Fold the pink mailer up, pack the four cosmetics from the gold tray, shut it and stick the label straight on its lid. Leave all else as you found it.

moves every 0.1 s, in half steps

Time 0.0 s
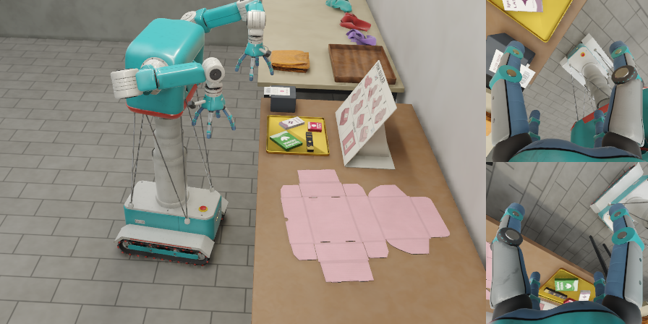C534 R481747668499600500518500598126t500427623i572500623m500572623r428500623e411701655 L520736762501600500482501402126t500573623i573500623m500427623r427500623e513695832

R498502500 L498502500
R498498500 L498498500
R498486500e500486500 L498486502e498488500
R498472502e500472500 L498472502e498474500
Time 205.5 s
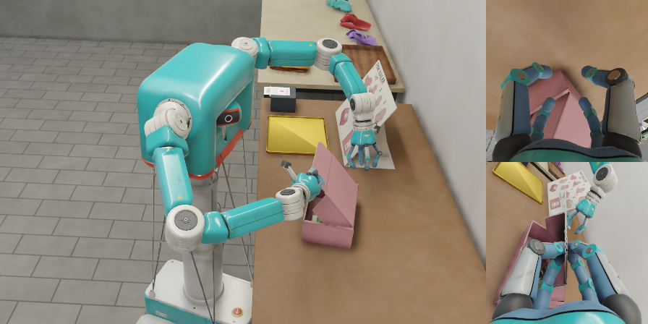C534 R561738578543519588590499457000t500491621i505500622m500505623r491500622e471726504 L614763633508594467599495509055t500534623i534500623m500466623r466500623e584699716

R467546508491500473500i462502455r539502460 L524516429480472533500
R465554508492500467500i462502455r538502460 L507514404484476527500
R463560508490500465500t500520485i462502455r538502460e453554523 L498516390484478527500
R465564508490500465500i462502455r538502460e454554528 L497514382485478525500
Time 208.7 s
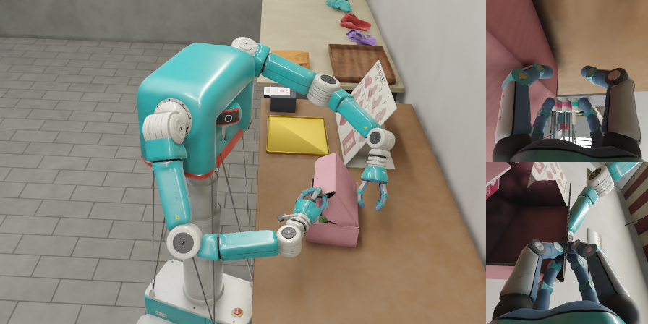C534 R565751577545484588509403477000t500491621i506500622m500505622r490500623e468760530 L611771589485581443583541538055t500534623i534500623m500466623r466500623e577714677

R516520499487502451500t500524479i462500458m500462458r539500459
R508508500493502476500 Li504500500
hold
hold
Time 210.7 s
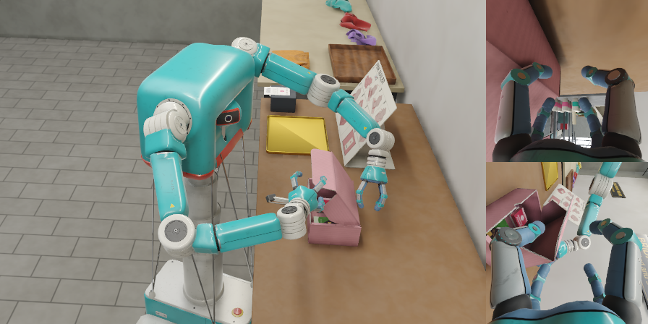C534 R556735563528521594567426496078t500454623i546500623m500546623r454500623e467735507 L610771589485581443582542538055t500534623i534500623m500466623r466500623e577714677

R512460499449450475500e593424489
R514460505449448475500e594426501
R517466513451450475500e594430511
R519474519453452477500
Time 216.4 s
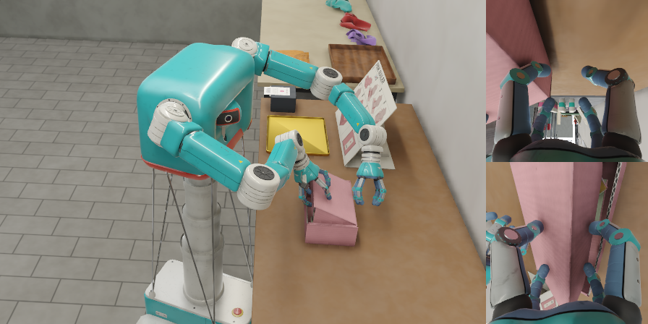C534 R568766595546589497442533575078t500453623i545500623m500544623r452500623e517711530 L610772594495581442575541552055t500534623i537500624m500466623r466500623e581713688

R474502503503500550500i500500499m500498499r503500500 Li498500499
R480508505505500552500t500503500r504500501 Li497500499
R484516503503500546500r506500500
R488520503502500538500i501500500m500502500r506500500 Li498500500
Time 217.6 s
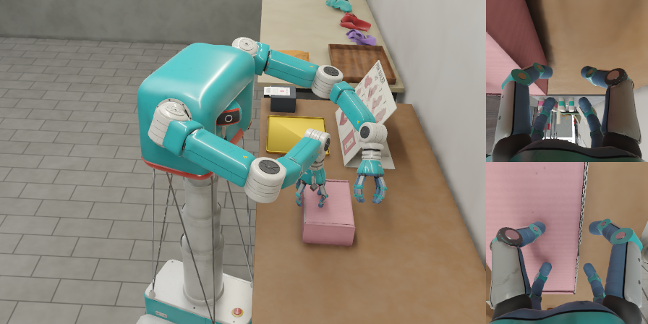C534 R563769595500600500435500576074t500456623i544500623m500544623r459500623e521710536 L611767595496581442575541552051t500532623i533500623m500467623r467500623e582712689

R529442454t500512500r512500500 L480434531t500494500i495500500r505500500
R548450423t500512500i488500500m500488500r512500500 L461434554t500494500i495500500m500505500r504500500
R561456403t500512500i488500500m500488500r512500500 L446436567i495500500m500505500r504500500
R566458394t500506500i489500500m500489500r505500500 L438442575r504500500
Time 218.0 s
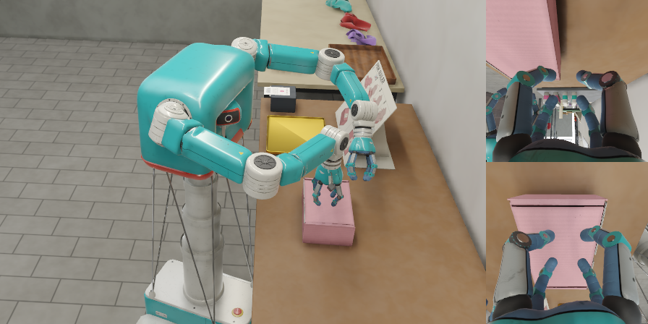C534 R574758578500600500435500576045t500472623i530500623m500530623r472500623e520702531 L602753607496581442575541552039t500525623i527500623m500473623r472500623e585702704

R568458392t500506500i496500500m500496500r505500500 L432450576t500496499i494500499m500505499r505500499
R562462399500502500500t500504500i495500500m500496500r503500500 L428456578t500490496i486500495m500513495r514500495e489454586
R537476440t500508497i491500497m500491497r511500496e506476504 L426460578t500501500i499500500m500501500r501500500e481458583
R511494481t500520491i473500487m500473487r527500486 L430466572500502502500t500503501e480466577
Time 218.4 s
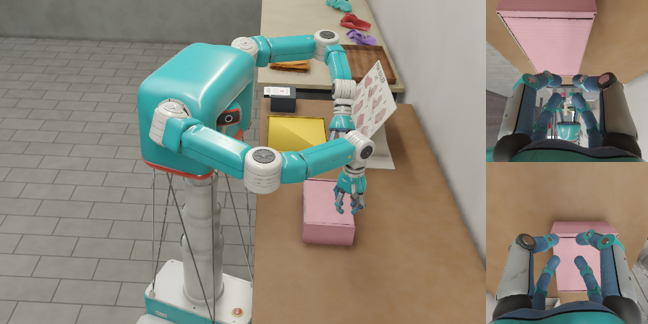C534 R585751560499600501435499576030t500479622i522500622m500522622r479500622e519697529 L587743623496581441575541552027t500521622i519500621m500480621r480500621e582692724

Rt500504498i495500498m500495498r505500498 L455480546e485480545
Rt500495502i506500503m500506503r493500503 L483496517i504500501e495494514
L498502500
Rt500493503i509500504
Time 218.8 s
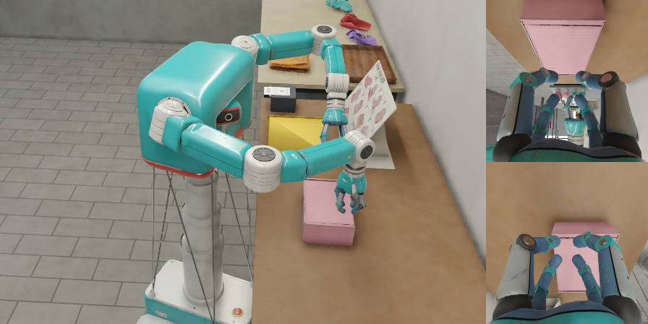C534 R585751560499600501435499576030t500478622i522500622m500521622r479500622e519696530 L583742627495581441575542552035t500524623i525500623m500476623r475500623e580689730

hold
hold
B497500504
B488500516
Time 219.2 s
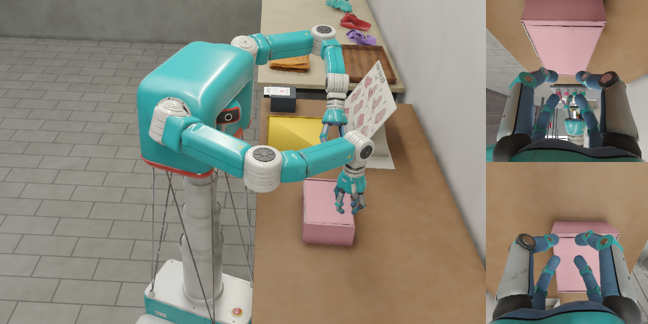C534 R585752561499600501435499576033t500477623i523500623m500523623r477500623e519696530 L582742628496581441574542552036t500525623i525500623m500475623r475500623e580689730

B476499534
R492496508 B466499549
L494498506 B459501559
R500502500 B456502568
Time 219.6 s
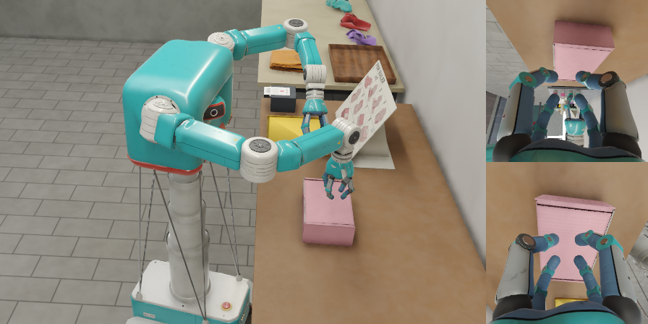C534 R578751580500600500426499567033t500477623i523500623m500523623r477500623e517696539 L567741646503581441568542561036t500525623i525500623m500475623r475500623e556689745

L500502500 B456502574
R502502502 B461503573
B470505564
B481507554
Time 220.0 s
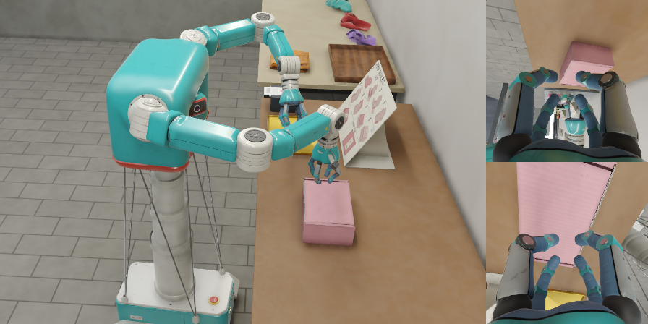C534 R571751598500600500418500557033t500477623i523500623m500523623r477500623e515696550 L551741662511581442559542569036t500525623i525500623m500475623r475500623e526689759

hold
R502502500 L504504500
R500502496
R494500494 L496500494
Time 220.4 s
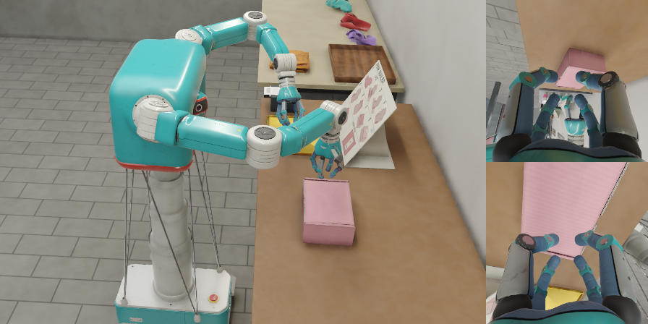C534 R573751604499600500415499553033t500477623i523500623m500523623r477500623e520696555 L551742667513581443555542572036t500525623i525500623m500475623r475500623e516689764

hold
hold
hold
hold
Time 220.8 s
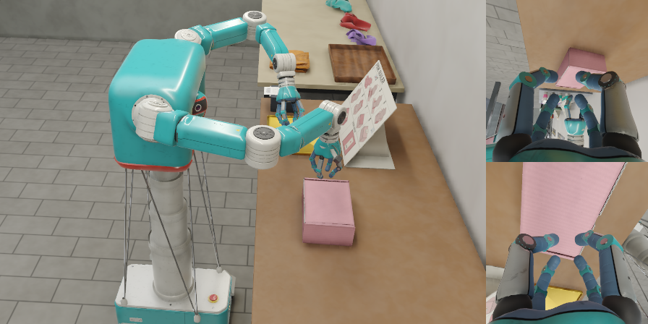C534 R573751604499600500415499553033t500477623i523500623m500523623r477500623e520696555 L551742667513581443555542572036t500525623i525500623m500475623r475500623e517689764

hold
hold
L529524526491506479500 B500500500
L555548553484512459500
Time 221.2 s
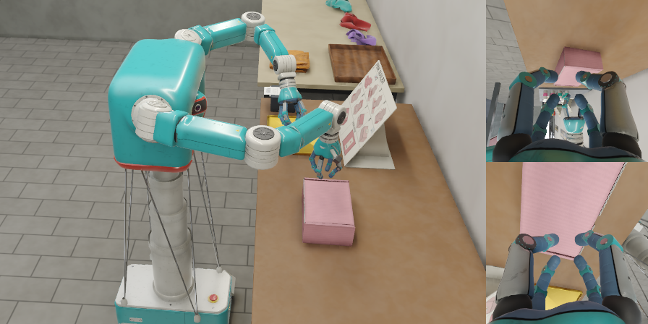C534 R573751604499600500415499553033t500477623i523500623m500523623r477500623e520696555 L555745671520577439562539568036t500525623i525500623m500475623r475500623e515691766

L560556573485514451500
L552550579489514447500
L541546584497510446500
L529544592501508446500
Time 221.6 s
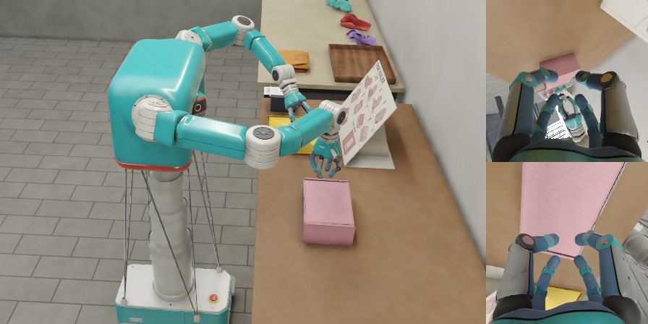C534 R573751604499600500415499553033t500477623i523500623m500523623r477500623e520696555 L566755688540561432579514560036t500525623i525500623m500475623r475500623e504699777

L511536599507506446500e439500545
L494526600511504447500e431502544
L477514593515506451500
L467510588516504457500
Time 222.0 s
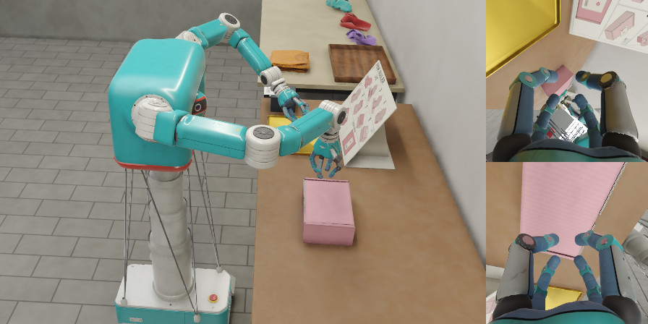C534 R573751604499600500415499553033t500477623i523500623m500523623r477500623e520696555 L564759709558549435580478555036t500525623i525500623m500475623r475500623e488701787

L463506580516502461500
L460502574518502463500
L458498570518502465500
L456496568520502465500
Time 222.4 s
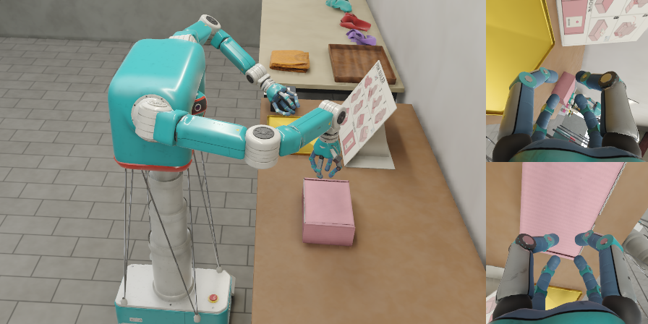C534 R573751604499600500415499553033t500477623i523500623m500523623r477500623e520696555 L555759725569540439572449548036t500525623i525500623m500475623r475500623e468705794

L452496567522502465500
L448494571524502463500e413488511
L444492575528502462500e419472508
L444492579532500460500e422470504
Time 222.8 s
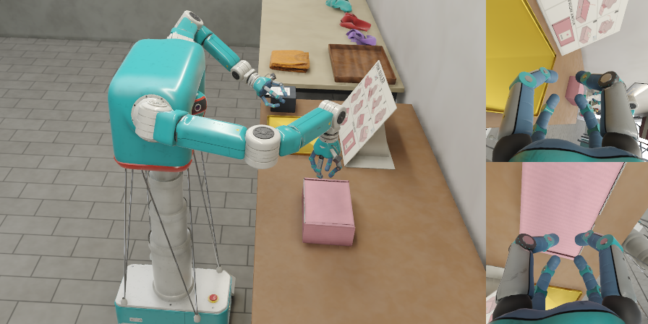C534 R573751604499600500415499553033t500477623i523500623m500523623r477500623e520696555 L544756741577531445555423533036t500525623i525500623m500475623r475500623e450702796

L448496579534502458500e430484498
L454498578536502458500e436488496
L456500576536502460500e440492495
L456500574538502462500e446498493
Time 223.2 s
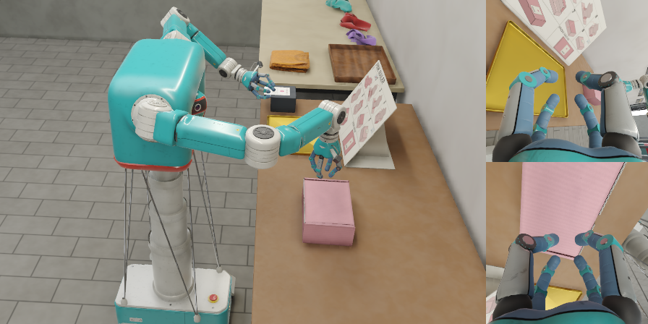C534 R573751604499600500415499553033t500477623i523500623m500523623r477500623e520696555 L534755758584521450528404508036t500525623i525500623m500475623r475500623e436699795

L456498572538504462500e446500491
L456494570540504462500
L454492568540504464500
L452494565540502464500e465500490
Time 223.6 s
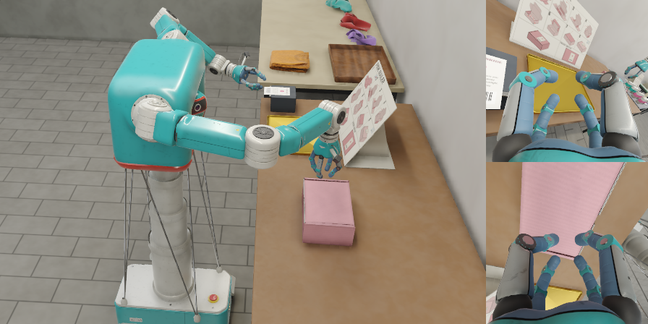C534 R572751604499600500415499553033t500477623i523500623m500523623r477500623e520696555 L524753773587512452501403477036t500525623i525500623m500475623r475500623e425699793

L452490563540504464500e472492492
L452488563542504466500
L453486561542504466500
L455490558538504468500e482506493
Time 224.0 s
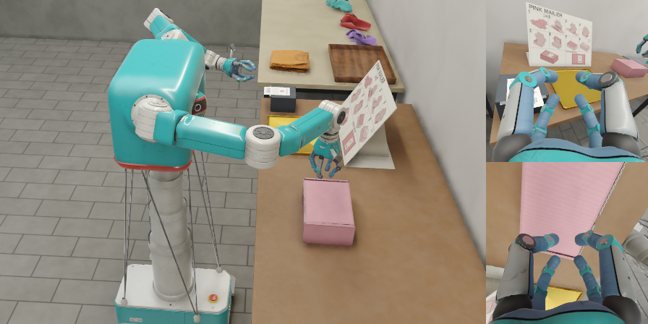C534 R572751604499600500415499553033t500477623i523500623m500523623r477500623e520696555 L514750787587505452476418448036t500525623i525500623m500475623r475500623e419699791

L463506558529504476500e508502502
L475526559519502481500e532514510
L488550563511500489500e549536513
L498564564504500494500e558556509
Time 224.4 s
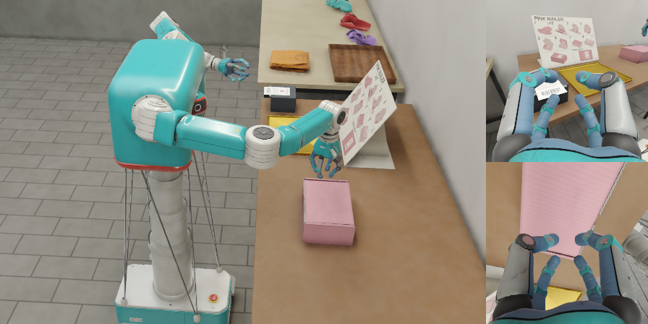C534 R573751604500600500415499553033t500477623i523500623m500523623r477500623e520696555 L509757800587501450466429439036t500525623i525500623m500475623r475500623e424703793

L505566554e560564505
L512560537e554560501
L525550515500500500500e546548497
L536540496e540534496
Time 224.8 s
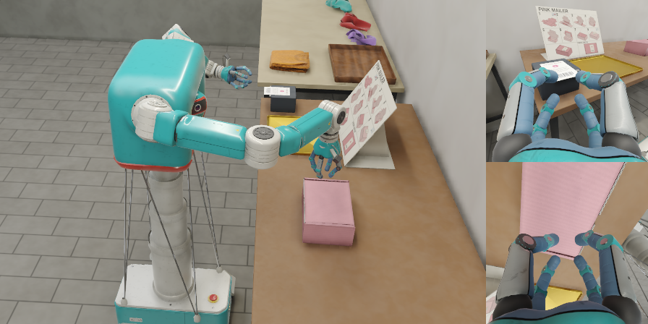C534 R572751604500600500415499553033t500477623i523500623m500523623r477500623e520696555 L513768806587500450464429439036t500525623i525500623m500475623r475500623e436716793

L543530482e538516500
L541522478e532506502
L523512487e518502501
L506506496
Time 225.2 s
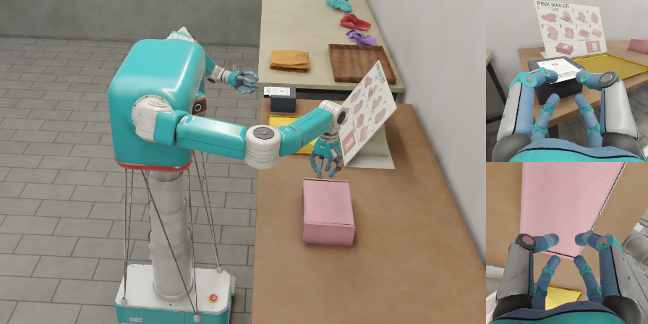C534 R573751604499600500415499553033t500477623i523500623m500523623r477500623e520696555 L520772803587500450465429439036t500525623i525500623m500475623r475500623e443719793

L498502500
hold
L504502496
L517510487
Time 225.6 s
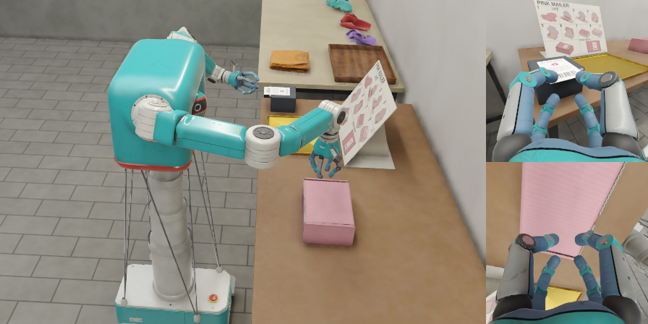C534 R573751604499600500415499553033t500477623i523500623m500523623r477500623e520696555 L521772803587500450465429439036t500525623i525500623m500475623r475500623e443719793

L527516477
L533516476
L535512476
L535508476
